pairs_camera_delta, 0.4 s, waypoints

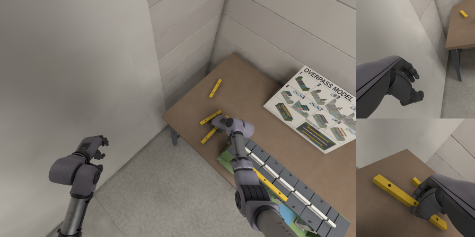R 217 62 959, 0 37 93, -72 -65 26, 13, tips 15 33 124, 22 60 125, 5 60 125, -12 41 57, -27 39 53. L -331 139 726, 0 37 93, 0 93 -37, 32, tips 15 -23 124, 23 -70 125, 5 -70 125, -11 -40 66, -27 -37 59. Base. Head 0 69. Camera 935, 0 -36 -93

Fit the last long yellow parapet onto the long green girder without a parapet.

R: position x=+0 y=-18 z=-46 grip=-12 thumb thumb_x=+2 thumb_y=+20 thumb_z=-7 index index_x=-1 index_y=-10 index_z=-4 middle middle_x=+0 middle_y=-11 middle_z=-5 ring ring_x=+0 ring_y=+1 ring_z=-1 little little_x=+0 little_y=+1 little_z=-1 | L: position x=+0 y=+0 z=+0 grip=+1 thumb thumb_x=+0 thumb_y=+1 thumb_z=+0 index index_x=+0 index_y=+0 index_z=+0 ring ring_x=+0 ring_y=+0 ring_z=+0 little little_x=+0 little_y=-1 little_z=+0 | base forward=+0 left=+0 turn_left=+0.0 | head pan=-0.1 tilt=+0.0
